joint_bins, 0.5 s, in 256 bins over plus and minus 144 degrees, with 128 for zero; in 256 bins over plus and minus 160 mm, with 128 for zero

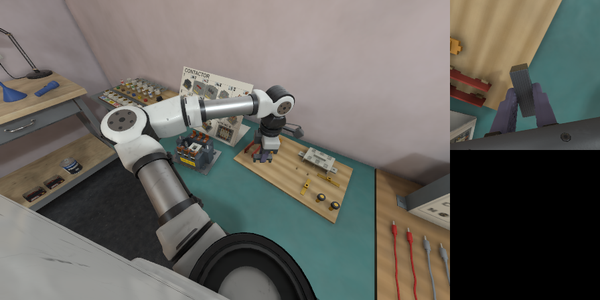R joints -66 105 81 121 73 90 16, 640 18 124, 0 0 -100, -95 -30 0, 22. Torso joints 610. Base. Head 20 47. Camera 245 27 551, 64 23 -73, 34 -94 0

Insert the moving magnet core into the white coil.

116 125 126 123 130 132 151 29 128 128 128 128 128 128
